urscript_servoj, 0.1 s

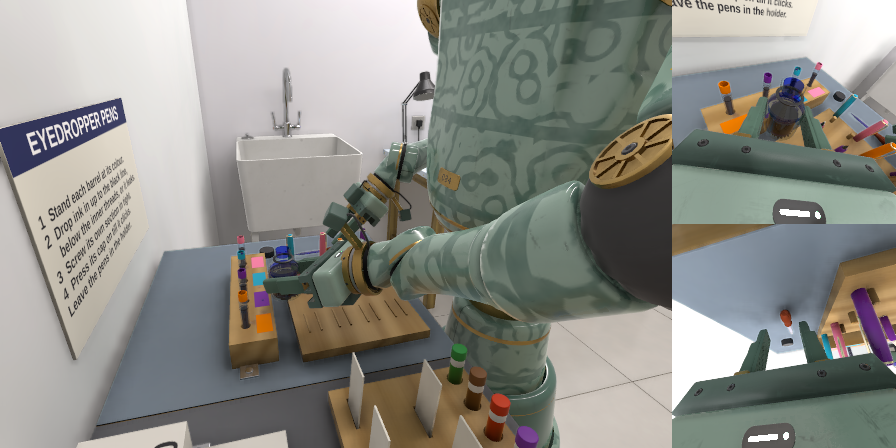R joints -32 24 -24 129 -7 -62 -120, 275 -205 33, 68 -1 -74, 0 100 -1, 42. L joints 56 32 -115 105 -31 -56 -54, 410 15 81, 71 -62 -34, -65 -76 1, 46. Torso joints 451. Base. Camera 451 496 367, -23 -89 -39, -97 25 0
servoj([-0.5600, 0.4225, -0.4232, 2.2443, -0.1220, -1.0906, -2.0954]) # right
rq_move(159) # right
servoj([0.9853, 0.5654, -2.0078, 1.8352, -0.5410, -0.9726, -0.9365]) # left
rq_move(149) # left
set_torso([0.451])
set_base([0.000, 0.000, 0.0000])

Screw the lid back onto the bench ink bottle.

servoj([-0.3770, 0.3726, -0.3725, 2.2533, 0.2628, -1.4361, -2.1931]) # right
servoj([0.9854, 0.5649, -2.0077, 1.8315, -0.5437, -0.9692, -0.9337]) # left
rq_move(172) # left
